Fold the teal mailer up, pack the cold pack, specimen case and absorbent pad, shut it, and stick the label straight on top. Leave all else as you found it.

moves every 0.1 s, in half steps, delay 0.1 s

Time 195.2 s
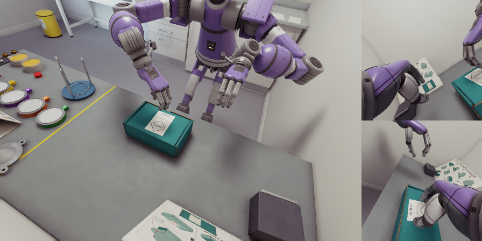C548 R492610368504600500575497434047t515517625i521577626m504580625r487578621e447566451 L543593355476582449535557575030t515476624i521431626m504431625r487430621e637585404

R520546491502468499500t500504500i500496500m500495500r500496500
R509550497502474499500m500495500r500497500
R504548499502482499500t500504499i500496499m500499499
R500538500t501515497i500491498m500496499
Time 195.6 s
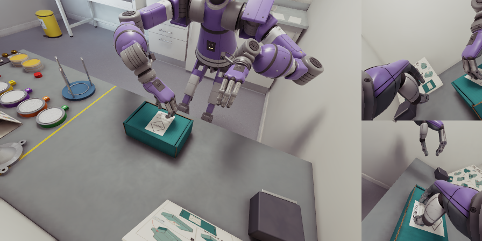C548 R495620367504600503586498449037t515521624i521572625m504575625r487574621e453572446 L543593355476582449535557574030t515476624i521431626m504431625r487430621e637585404

R500530500500496500500t500499500i501500500m500498500
R498516501t500496501i500503501
R498510501501500502500t499492501
Rt499492501m500501501
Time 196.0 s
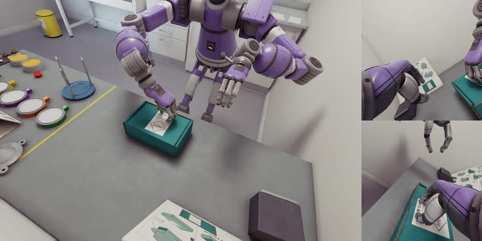C548 R495623366505600502587497451029t516527623i521572625m504572624r487574621e454574446 L543593355476582449535557574030t515476624i521431626m504431625r487430621e637585404

R494504502t499489501i500502499m500503501r500502500
R484476508500504500500t499488502i500503500m500505502
R472446517500508500500t500489501m500505501e468468524
R457432528497518499500t500496500i500503500m500504500r500502500e449460546
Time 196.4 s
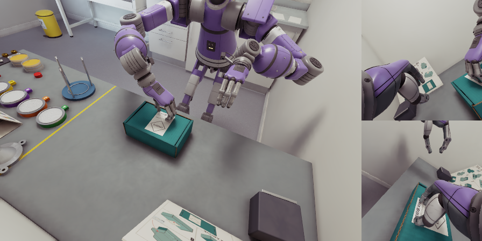C548 R493620367504600502586498449043t514516625i521574625m504575626r487575621e453573446 L543593355476582449535557575030t515476624i521431626m504431625r487430621e638585404

R444442539495528498500t500501500r500503500
R434450547495532498500t500501500i500503500m500502500r500504500
R432452548495532498500t500499500i500504500m500502500r500504500
R434452547495534498500t500498500i500504500m500503500r500503500
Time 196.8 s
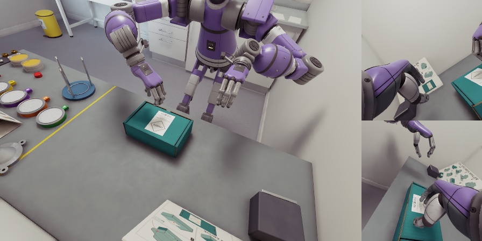C548 R480607377505600497573494432049t515515625i521578625m504579626r487579621e438565463 L543593355476582449535557574030t515476624i521431626m504431625r487430621e638585404

R436452547495534498500i500502500m500502500e457472580
R434452547495534498500t500497500i500503500m500503500r500503500e463472579
R437456544495530498500e471476572
R462472529497518499500
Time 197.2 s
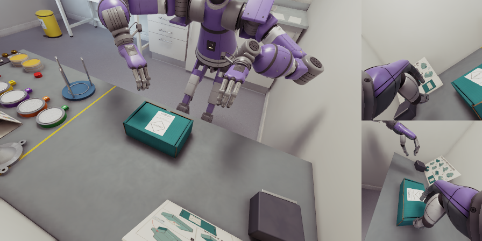C548 R467597386505600492555490417055t515512625i521582625m504582626r487583621e430560479 L543593355476582449535557574030t515476624i521431626m504431625r487430621e638585404

hold
R498498501
hold
hold
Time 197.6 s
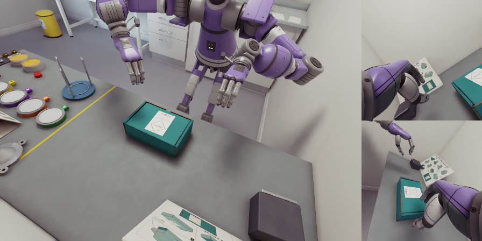C548 R465596387505599491552490415056t515511625i521583625m504583626r487583621e429560482 L543593355476582449535557574030t515476624i521431626m504431625r487430621e638585404

hold
hold
hold
hold
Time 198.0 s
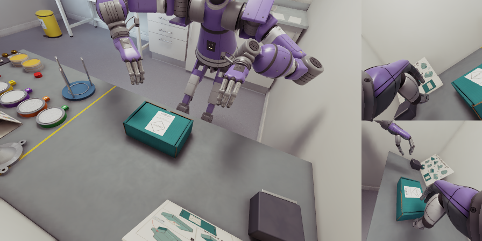C548 R465596387505600492553490416056t515511625i521583625m504583626r487583621e429560482 L543593355476582449535557574030t515476624i521431626m504431625r487430621e637585404

hold
hold
hold
hold
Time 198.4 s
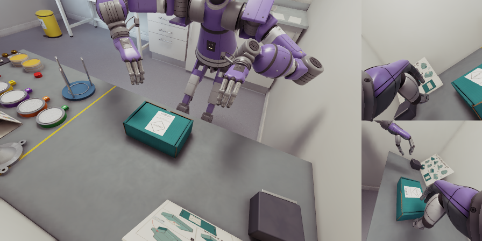C548 R465596387505600492553490416056t515511625i521583625m504583626r487583621e429560482 L543593355476582449535557574030t515476624i521431626m504431625r487430621e637585404

done
